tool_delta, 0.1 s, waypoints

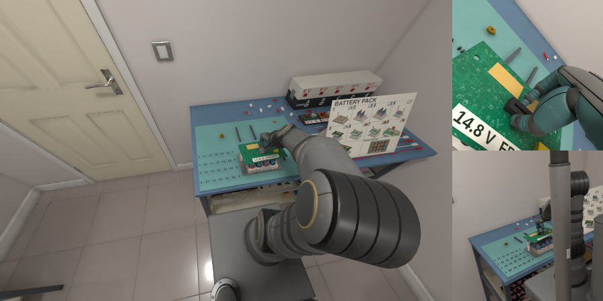R 164 526 414, 0 100 1, -18 -1 98, 5, tips 13 25 104, 14 49 105, 5 38 53. Base. Camera 651, 0 79 61, 100 0 0

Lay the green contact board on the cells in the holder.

R498501507497497506495t501512497i501488495m500500500 B500500500
